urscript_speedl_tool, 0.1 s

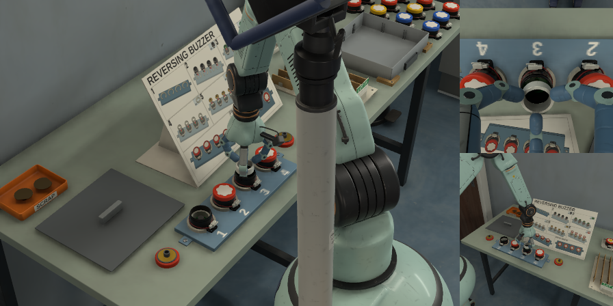R 43 1131 1367, 0 100 1, -91 1 -41, 37, tips 0 -26 133, 24 14 133, -23 13 133. Base. Camera 1996, 0 62 78, 100 -1 0

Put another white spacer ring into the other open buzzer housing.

speedl(in_tool([0.007, -0.004, 0.009, 0.33, 0.53, 0.00]), a=5)
rq_move(215)
set_thumb([0.000, 0.000, 0.000])
set_index([0.000, 0.000, 0.000])
set_middle([0.000, 0.000, 0.000])
set_base([0.000, 0.000, 0.00])
